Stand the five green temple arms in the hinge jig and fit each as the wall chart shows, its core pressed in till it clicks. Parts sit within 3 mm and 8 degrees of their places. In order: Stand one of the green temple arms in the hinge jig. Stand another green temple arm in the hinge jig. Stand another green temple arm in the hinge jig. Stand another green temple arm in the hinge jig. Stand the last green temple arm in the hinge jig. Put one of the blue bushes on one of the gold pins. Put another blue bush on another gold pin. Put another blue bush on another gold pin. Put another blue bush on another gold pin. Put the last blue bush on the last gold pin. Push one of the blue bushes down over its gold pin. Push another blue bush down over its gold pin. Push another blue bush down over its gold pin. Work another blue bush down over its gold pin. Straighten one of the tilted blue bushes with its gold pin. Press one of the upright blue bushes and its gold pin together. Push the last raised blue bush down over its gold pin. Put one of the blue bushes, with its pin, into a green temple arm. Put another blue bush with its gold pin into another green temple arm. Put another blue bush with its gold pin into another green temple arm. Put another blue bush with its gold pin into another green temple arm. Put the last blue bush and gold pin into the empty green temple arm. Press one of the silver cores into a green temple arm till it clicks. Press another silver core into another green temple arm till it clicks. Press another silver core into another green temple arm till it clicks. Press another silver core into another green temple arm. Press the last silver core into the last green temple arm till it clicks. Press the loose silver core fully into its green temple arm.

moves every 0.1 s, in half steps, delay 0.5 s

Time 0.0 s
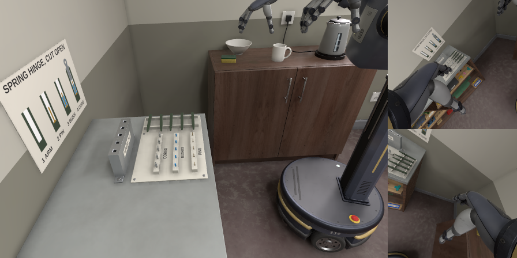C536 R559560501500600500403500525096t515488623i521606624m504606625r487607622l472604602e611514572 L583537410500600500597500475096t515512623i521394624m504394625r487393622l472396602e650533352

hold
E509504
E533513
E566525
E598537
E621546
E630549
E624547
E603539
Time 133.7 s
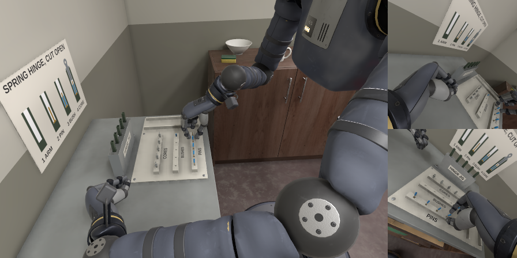C536 R496615404491600500401491495004t514533625i516560625m506544573r490540565l478539559e562594474 L455608349530534589595500468000t514461623i521452625m504451625r488449622l472447610e537567296

R488484507e484494507
R477484513
R459490522 Li501497500
R450496529
R450500529
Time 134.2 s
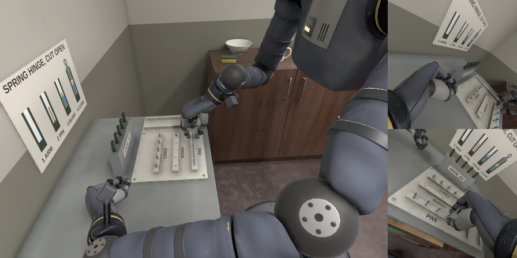C536 R495614404491600500401491495004t515533625i516560625m506544574r490540566l478539559e561594473 L455608349530534589595500468000t514461623i521452625m504451625r488449622l472447610e537567296

R461502522
R475502515
R488502507
hold
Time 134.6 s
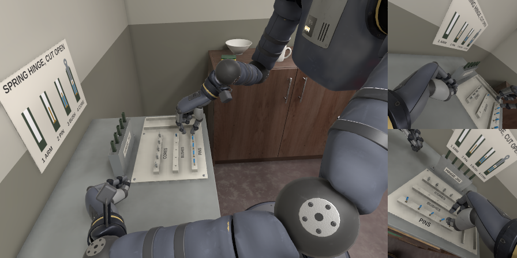C536 R489612408491600500401491495004t515533625i516560625m506544574r490540566l478539559e556591476 L455608349530534589595500468000t514461623i522452625m504451625r488449622l472447610e537567296

Li500498500
hold
hold
hold
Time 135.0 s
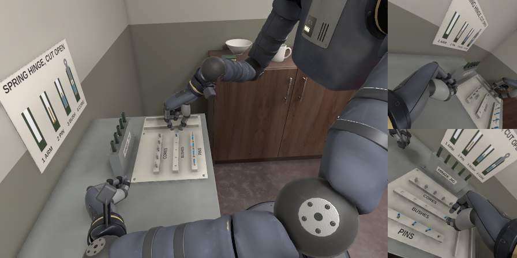C536 R481612412491600500401491495004t515533625i516560625m506544574r490540566l478539559e554590478 L455608349530534589595500468000t514461623i522452625m504451625r488449622l472447610e537567296

R500504500
R500510500
R502516502
R502518502
R500518500
R500516500
R500512500
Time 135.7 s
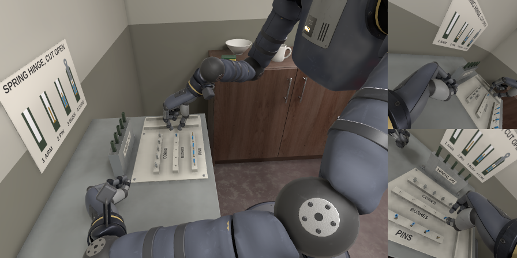C536 R481613412491600500401491495004t515533625i516560625m506544574r490540566l478539559e554590478 L455608349530534589595500468000t514461623i522452625m504451625r488449622l472447610e537567296

R500508500
hold
hold
hold
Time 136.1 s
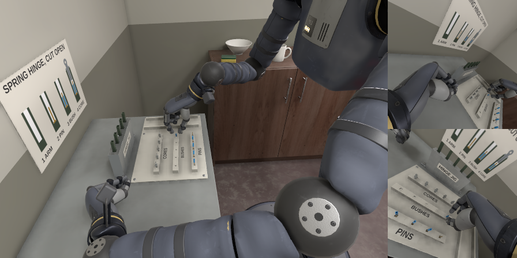C536 R481617412491600500401491495004t515533625i516560625m506544574r490540566l478539559e556591478 L455608349530534589595500468000t514461623i522452625m504451625r488449622l472447610e537567296

hold
hold
Rt500506500i500495500
hold
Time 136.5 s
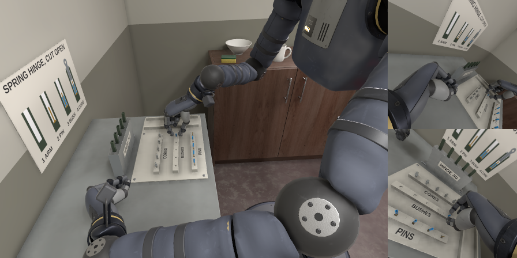C536 R481618412491600500401491495004t515533625i516560625m506544574r490540566l478539559e556591478 L455608349530534589595500468000t514461623i522452625m504451625r488449622l472447610e537567296

Rt501506500i501495500
Rt501506500i501494500
Rt500503500
Rt500503499i500498499r500500499
Ri500498498m500500499l501500499
Ri500499499m500500498
Ri500500499r500500499
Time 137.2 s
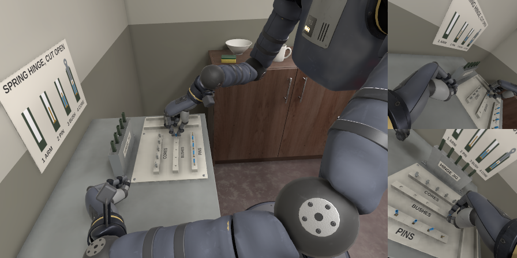C536 R481618412491600500401491495000t515539625i516556626m506544574r490540566l478539559e556591478 L455608349530534589595500468000t514461623i522452625m504451625r488449622l472447610e537567296

R500498500
R502492500
R510486501
R522480501
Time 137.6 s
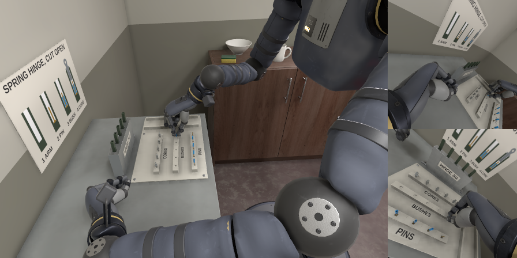C536 R481618412491600500401491495000t515538625i516553626m506544573r490540565l479539559e556591478 L455608349530534589595500468000t514461623i522452625m504451625r488449622l472447610e537567296

R536480502e513498513
R550484503e521500517
R548490503
R536496502
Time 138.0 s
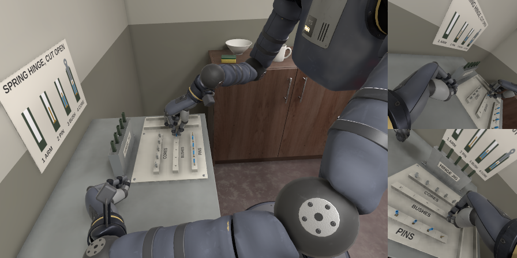C536 R482617412491600500401491495000t515538625i516553626m506544572r490540564l479539558e556591478 L455608349530534589595500468000t514461623i522452625m504451625r488449622l472447610e537567296

R524500501
R512504499
R504504500
hold
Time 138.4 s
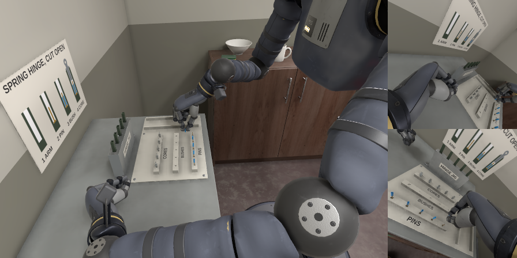C536 R491613413491600500401491495000t515538625i516553626m506544572r490540564l479539558e561591481 L455608349530534589595500468000t514461623i522452625m504451625r488449622l472447610e537567296

hold
hold
hold
hold
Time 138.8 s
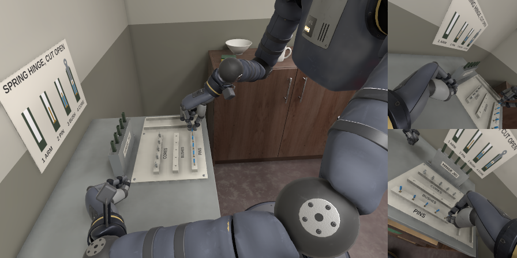C536 R495613413491600500401491495000t515538625i516553626m506544572r490540564l479539558e563591482 L455608349530534589595500468000t514461623i522452625m504451625r488449622l472447610e537567296

hold
R500502500
R500506500
R500508500
R500506500
R500504500
R502504500
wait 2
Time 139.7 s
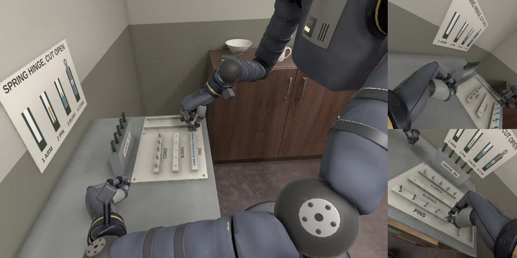C536 R495614413491600500401491495000t515538625i516553626m506544572r490540564l479539558e563591482 L455608349530534589595500468000t514461623i522452625m504451625r488449622l472447610e537567296

hold
hold
Rt501502499
Rt500499500
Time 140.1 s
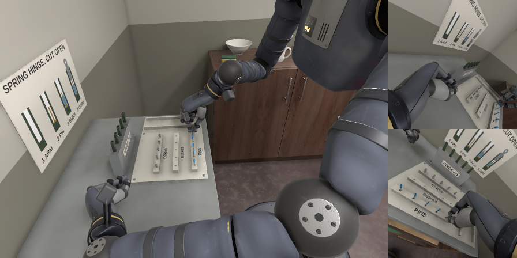C536 R495615413491600500401491495000t514538625i516553626m506544572r490540564l479539558e564591482 L455608349530534589595500468000t514461623i522452625m504451625r488449622l472447610e537567296

Rt500499500i500502500
Rt500498500i499504501
Rt500497500i499506501
Rt500494499i498511500m500500501
Rt500497499i499508499r500500501l500500501
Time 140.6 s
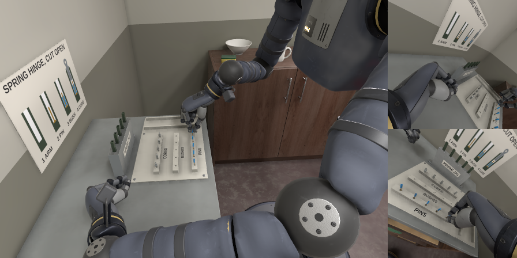C536 R495615413491600500401491495000t515537625i516552626m506544572r490540564l479539558e564591482 L455608349530534589595500468000t514461623i522452625m504451625r488449622l472447610e537567296

Rt501500500i500504499m500500502
Rt501502500
hold
Rr500500501
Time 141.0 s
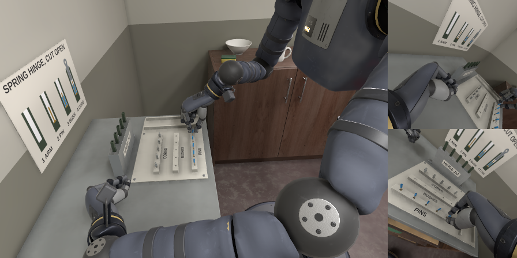C536 R495615413491600500401491495003t514533625i516557627m506544572r490540564l479539558e564591482 L455608349530534589595500468000t514461623i522452625m504451625r488449622l472447610e537567296

hold
R500496500
R500490500 Li500498500
R498484500500500498500
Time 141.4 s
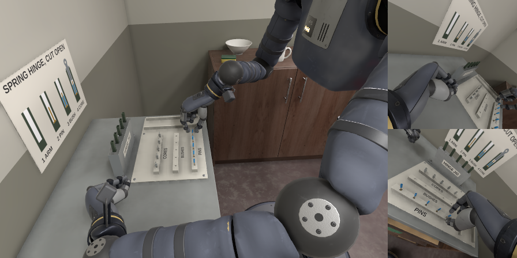C536 R495615413491600500401491495005t515533625i516561626m506544574r490540565l479539559e564591482 L455608349530534589595500468000t514461623i522452625m504451625r488449622l472447610e537567296

R498478502500500494500
R498478502499500490500
R498484502499500488500
R498490502501500490500
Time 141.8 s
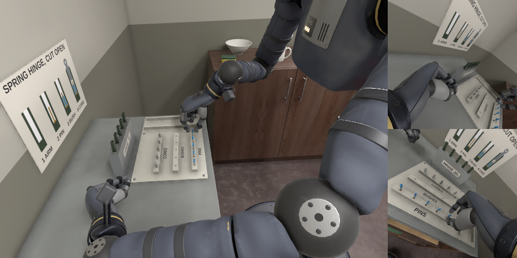C536 R495614413491600500401491495004t515533625i516561626m506544574r491540566l479539559e564591482 L455608349530534589595500468000t514461623i521452625m504451625r488449622l472447610e537567296

hold
hold
hold
hold
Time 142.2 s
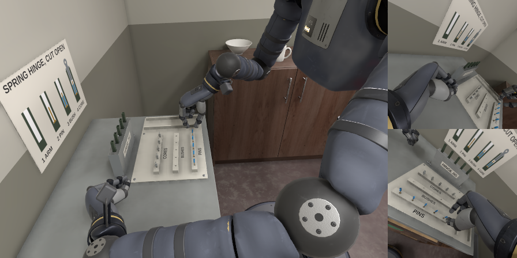C536 R495610413498600499400498495004t515533625i516561626m506544574r491540566l479539559e560591480 L455608349530534589595500468000t514461623i521452625m504451625r488449622l472447610e537567296

hold
Rt500499500i500502500
Rt500490502i499513502
Rt499474502i498529502
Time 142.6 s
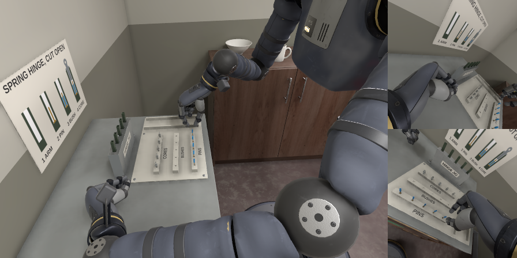C536 R495610413500600500400500495004t515533625i516561626m506544574r491540566l479539559e559591479 L455608349530534589595500468000t514461623i521452625m504451625r488449622l472447610e537567296

Rt500463499i499538498
Rt500466496i500530495
hold
Ri501507498
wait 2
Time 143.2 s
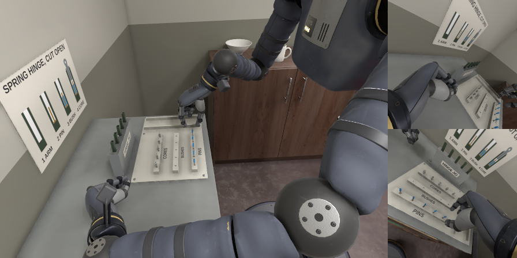C536 R495610413500600500400500495044t514509627i514590628m506544574r491540566l479539559e559591479 L455608349530534589595500468000t514461623i521452625m504451625r488449622l472447610e537567296

Rt501512501i500492501
Rt501516500i500488501
Rt500516496i500488500
Rt500513489i500488491
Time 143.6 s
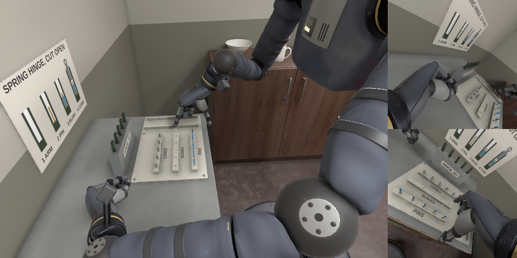C536 R495610413500600500400500495071t515488623i515604624m506544574r491540566l479539559e559591479 L455608349530534589595500468000t514461623i521452625m504451625r488449622l472447610e537567296

Rt500512485i500487484
Rt501511488i501489485
Rt501513493i501490491
Rt501511497i501490497
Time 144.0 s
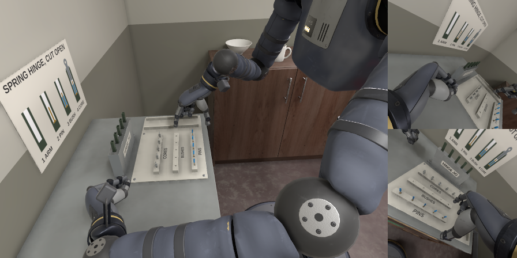C536 R495610413500600500400500495050t516504622i515592625m506544574r491540566l479539559e559591479 L455608349530534589595500468000t514461623i521452625m504451625r488449622l472447610e537567296

Rt501511499i501489499
Ri502488500
Ri501495500
Rt500504500i500495500
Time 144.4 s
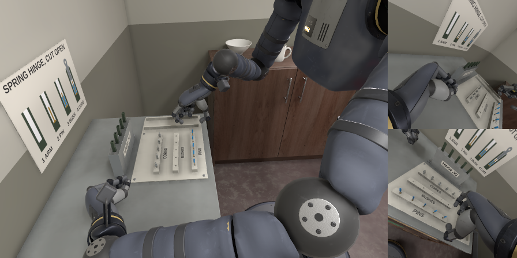C536 R495610413500600500400500495025t516520607i516576608m506544574r491540566l479539559e559591479 L455608349530534589595500468000t514461623i521452625m504451625r488449622l472447610e537567296

Rt500501500i500498500
Rt501503497i502490496m500500498r500500498l500500499
Rt500501500i500498500m500499500r499500500l500500501
Rt501506497i501494497m500500499r500500499l500500499
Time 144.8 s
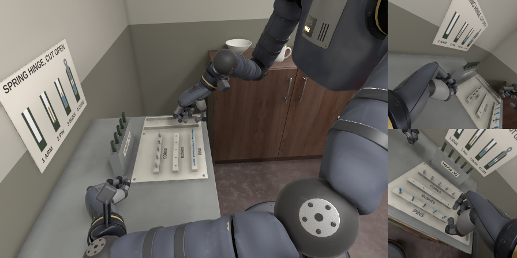C536 R495610413500600500400500495009t517530607i518563608m506544574r491540566l479539559e559591479 L455608349530534589595500468000t514461623i521452625m504451625r488449622l472447610e537567296

Rt500499501i499503502m500500501r500500501l500500501
R502502500t499500501
Rt499498502i499504502
R500502500
